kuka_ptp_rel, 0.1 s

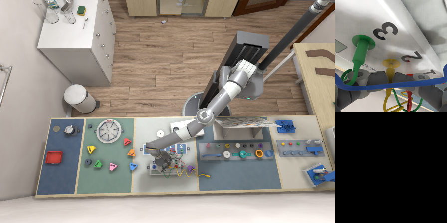R joints 25 100 -71 34 76 107 109, 696 -359 850, 29 48 -83, -88 46 -4, 4, tips 0 -16 159, 30 95 176, 0 12 162, -30 95 177. Torso joints 900. Base. Camera 765 -396 2279, -33 -3 -94, -18 98 3

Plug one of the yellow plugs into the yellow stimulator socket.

PTP_REL {A1 0.16, A2 0.14, A3 0.04, A4 -0.35, A5 0.08, A6 -0.21, A7 0.21}
GRIP(0.0)
SET_thumb({thumb_x 0.0, thumb_y 2.1, thumb_z -1.0})
SET_middle({middle_x 0.0, middle_y -1.9, middle_z -2.0})
